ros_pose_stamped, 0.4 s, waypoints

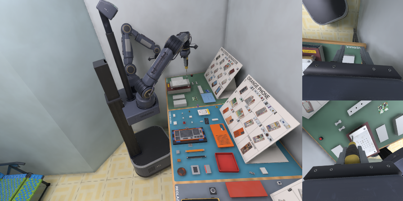R 508 -33 231, 0 0 -100, -77 -64 1, 29. L 365 222 122, 0 0 -100, 42 91 0, 44. Base. Camera -142 -1081 766, 21 79 -57, 91 -37 -19
right_pose: {position: {x: 0.5084, y: -0.0335, z: 0.2313}, orientation: {x: 0.906, y: -0.423, z: -0.001, w: 0.003}}
right_gripper: {position: 0.0288}
left_pose: {position: {x: 0.3652, y: 0.2218, z: 0.1219}, orientation: {x: -0.214, y: -0.977, z: 0.001, w: 0.001}}
left_gripper: {position: 0.0442}
base: {forward: 0.0000, left: 0.0000, turn_left: 0.000}

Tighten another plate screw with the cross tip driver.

right_pose: {position: {x: 0.5084, y: -0.0331, z: 0.2238}, orientation: {x: 0.928, y: -0.372, z: -0.002, w: -0.001}}
right_gripper: {position: 0.0000}
left_pose: {position: {x: 0.3652, y: 0.2220, z: 0.1218}, orientation: {x: -0.214, y: -0.977, z: 0.001, w: 0.001}}
